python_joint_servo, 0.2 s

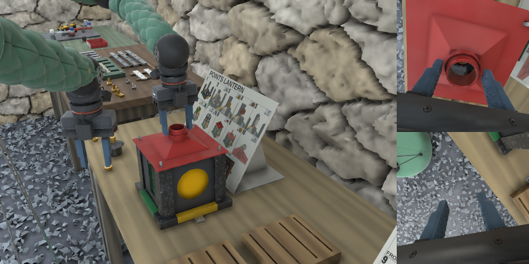R joints 23 90 -63 141 57 -66 -4, 370 -428 228, 0 0 -100, 88 -47 0, 45. L joints 77 -8 -102 82 -102 78 2, 608 -363 231, 0 0 -100, 100 -2 0, 60. Torso joints 886. Camera 250 -1221 660, 40 81 -43, 89 -46 -4
right.servo_j([0.404, 1.574, -1.099, 2.456, 0.993, -1.151, -0.067])
right.gripper.move(0.045)
left.servo_j([1.338, -0.139, -1.784, 1.430, -1.786, 1.360, 0.026])
left.gripper.move(0.060)
torso.move(0.886)

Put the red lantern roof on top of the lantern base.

right.servo_j([0.408, 1.444, -1.091, 2.463, 0.939, -1.265, -0.053])
left.servo_j([1.337, -0.140, -1.784, 1.428, -1.786, 1.360, 0.026])
